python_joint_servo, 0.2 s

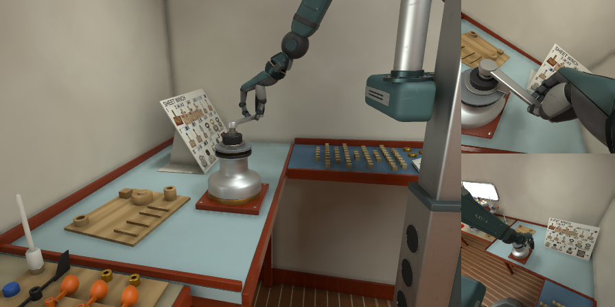R joints -73 30 122 -12 8, 191 511 230, -7 8 -99, 39 92 5, 15, tips 14 29 124, 20 58 126, 3 59 126. Torso joints 769. Base. Camera -758 441 408, 94 14 -30, 13 -99 -4
arm.servo_j([-1.281, 0.526, 2.133, -0.215, 0.144])
arm.gripper.move(0.015)
arm.move_thumb(0.014, 0.029, 0.124)
arm.move_index(0.020, 0.058, 0.126)
arm.move_middle(0.003, 0.059, 0.126)
torso.move(0.769)
base.move(0.000, 0.000, 0.000)

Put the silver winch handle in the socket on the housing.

arm.servo_j([-1.283, 0.531, 2.124, -0.211, 0.145])
arm.gripper.move(0.000)
arm.move_thumb(0.016, 0.050, 0.117)
arm.move_index(0.020, 0.043, 0.120)
arm.move_middle(0.004, 0.052, 0.123)
